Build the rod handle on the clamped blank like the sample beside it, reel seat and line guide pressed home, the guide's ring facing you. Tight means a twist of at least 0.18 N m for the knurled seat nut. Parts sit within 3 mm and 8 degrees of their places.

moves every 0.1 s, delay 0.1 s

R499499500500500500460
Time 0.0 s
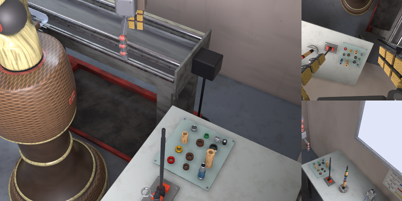C548 R483672459500600501520500598132e391572500

R501500499500501500460
R504501498500503499460
R510504496499506499500
R517508493499509498500
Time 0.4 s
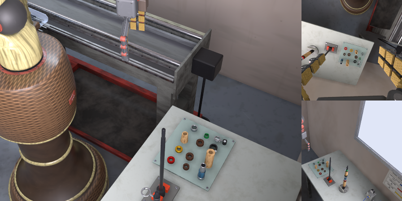C548 R484673459500600501523499597130e392573500

R526512490498512498460
R532516487498516497460
R536517486497518496460
R537518486497519496460
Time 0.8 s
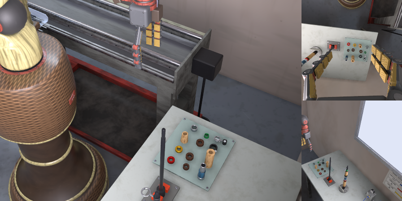C548 R496679455502600498542501591098e401575496

R537518486497519496460
R537518485497519496460
R538518485497519495468
R538518485497520495500
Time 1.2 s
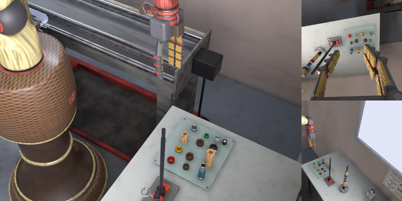C548 R512687448505600492565502576061e415580491

R536517486497519496500
R533516487497517496500
R528513489498514496500
R521510491498511497500
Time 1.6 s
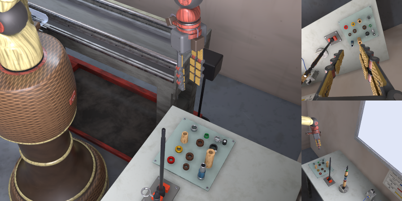C548 R527695443507599487582502557043e428587487

R515506494498508497500
R509503497499506498500
R504500498
R501499499
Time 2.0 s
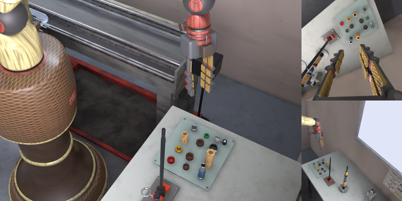C548 R533698440508599485588500547043e435591485

hold
hold
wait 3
R497497500
hold
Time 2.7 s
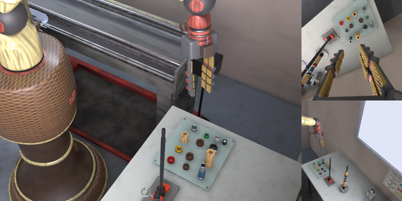C548 R533698440508599485588500547043e435591485

hold
hold
hold
R499499501
R499502501e505507499
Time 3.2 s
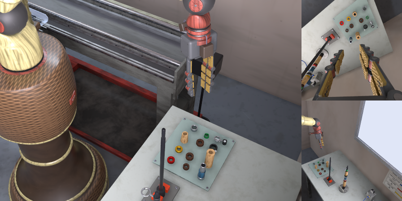C548 R533698440508599485588500547043e435591485

R499507500e505512499
R498513500e505518499
R499517500e505522499
R499521500e505524499
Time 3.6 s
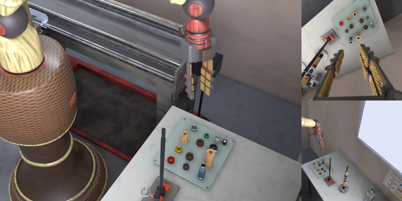C548 R533703440508599485588500547043e435596485

R499524500e506525498
R498522500e506524498
R498519500e505523499
R499515500e504522499
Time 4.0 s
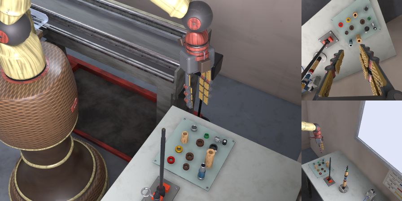C548 R533713440508599485588500547043e435605485

R499517501e505523499
R499517501e505523499
R499518500e505523499
R499517500e505523499
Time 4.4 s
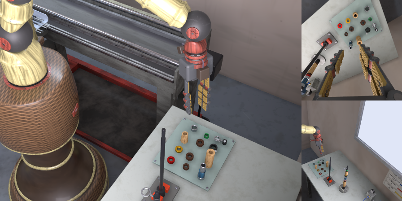C548 R533720440508599485588500547043e435611485

R499518500e505523499
R499518500e505523499
R499518500e505523499
R498518500e504523499
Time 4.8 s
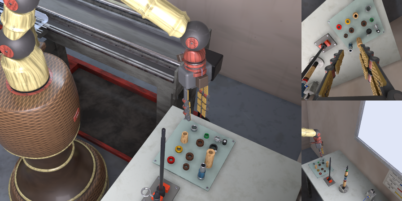C548 R533729440508599485588500547043e436621485

R498518500e504523499
R499518500e504523499
R499518500e505523499
R499518500e505523499
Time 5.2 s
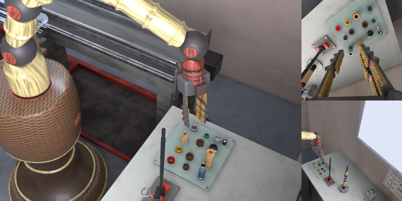C548 R533736440508599485588500547043e435627485

R499517500e504523499
R499518500e504523499
R499518501e504523499
R499518501e505523499
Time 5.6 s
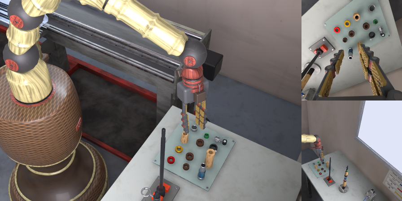C548 R533744440508599485588500547043e435636485

R499518500e504523499
R499517500e504523499
R499517500e504523499
R499518500e504523499
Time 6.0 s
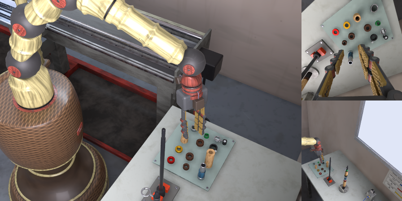C548 R533752440508599485588500547043e435644485

R499519500e504523499
R499518500e504523499
R499515500e503522499
R499510500e502519500
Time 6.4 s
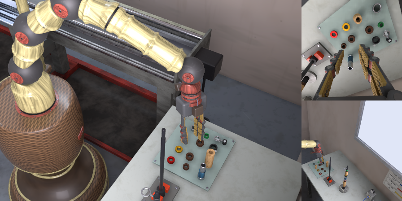C548 R533761440508599485588500547043e435652485

R499505500e503514499
Re503507499
hold
hold
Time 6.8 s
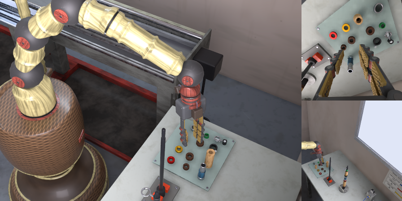C548 R533763440508599485588500547043e435657485

hold
hold
R499502500499500499500
R499506500498500499500
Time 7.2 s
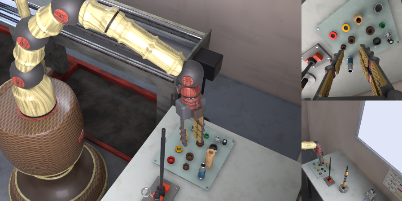C548 R533763440509598484588500547043e435657485

R499512501495500498500
R499518500493500496500
R499524500492500495500
R499525499491500495500
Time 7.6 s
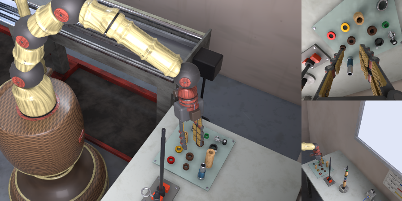C548 R533770440512597477588500547043e435657486

R499523500492500495500
R499519500493500496500
R499512500495500497500
R499506500
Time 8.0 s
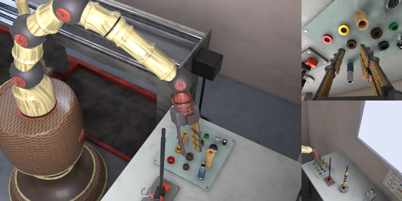C548 R533779440517593467588500547043e435658489

R499502500499500499500
hold
hold
hold
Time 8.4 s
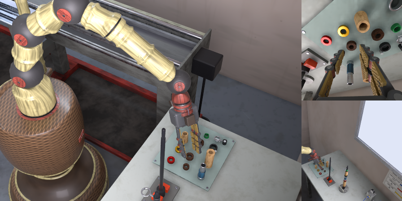C548 R533780440518592466588500547043e435659489

R499501500
R499505499
R499509499
R499511499500500500480
R499509500
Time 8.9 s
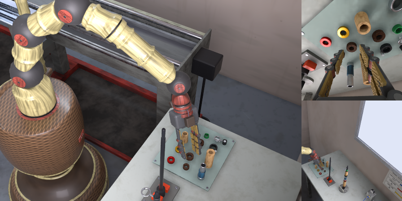C548 R533783440518592466588500547043e437660489

R499505500
R499501500
hold
hold
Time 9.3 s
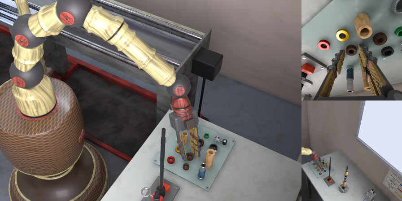C548 R533785440519592466588500547033e438661488

hold
hold
R499500500500500500493
R499500500500500500504
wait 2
R499496500
R499491500
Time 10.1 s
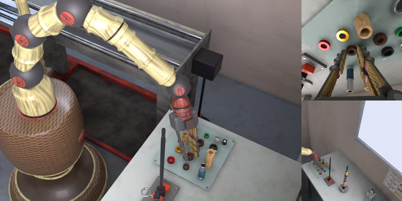C548 R533786440519592466588500547028e438661488

R499480500
R498469500
R498458499
R497452497500499500500
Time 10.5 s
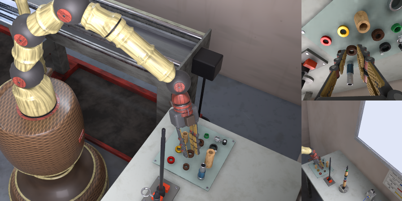C548 R533777440519592466588500547028e433657490

R495450493500497500500
R492451490500494501500
R489450487500492501500
R488448486500491500500
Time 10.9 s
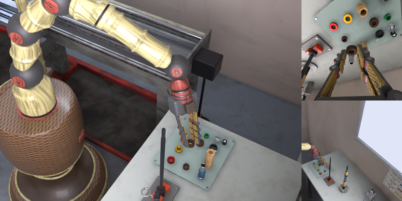C548 R531760438520592467586500551028e426652491

R488447485500491500500
R488448485500491500500
R488447485500491501500
R488447485500491500500
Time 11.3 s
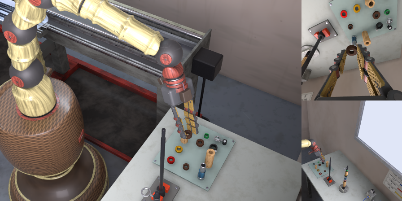C548 R527738432525592470578500562028e416646491

R488446485499491500500
R488448485499491500500
R488447485500491501500
R488448485500490501500
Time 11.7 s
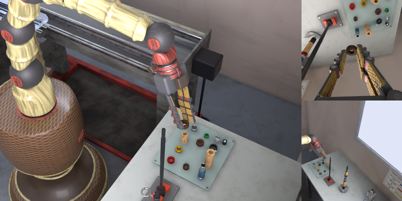C548 R522717425529592473569500572028e409642491

R489452486500488500500
R488458487500487500500
R485460483500491500500
R482461477500495500500
